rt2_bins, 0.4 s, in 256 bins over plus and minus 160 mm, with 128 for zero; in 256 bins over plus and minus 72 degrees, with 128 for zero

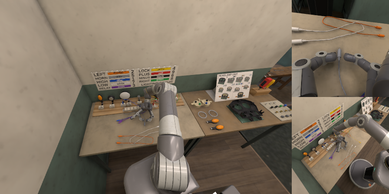R 509 -91 33, -68 44 -58, 42 89 19, 15, tips 0 -21 157, 30 125 157, 0 18 160, -30 122 159. Base. Camera 14 123 890, 64 -29 -71, -41 -91 0

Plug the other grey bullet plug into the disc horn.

0 122 133 113 128 128 127 229 128 128 128 128 128 128 128 128 128 128 128 128 128 128 128
